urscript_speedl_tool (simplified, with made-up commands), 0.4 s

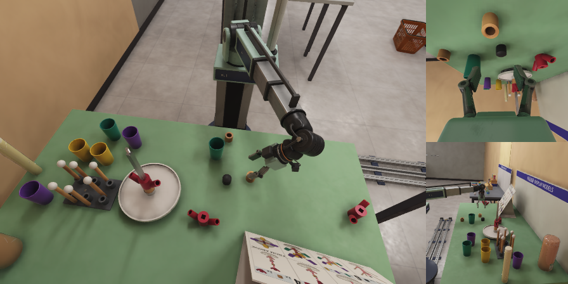R 157 690 376, -58 81 9, -15 1 -99, 67. Base. Camera 815, 2 82 58, 100 -2 0

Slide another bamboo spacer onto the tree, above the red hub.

speedl(in_tool([0.065, -0.017, 0.070, -0.01, 0.01, 0.01]), a=5)
rq_move(77)
set_base([0.000, 0.000, 0.000])
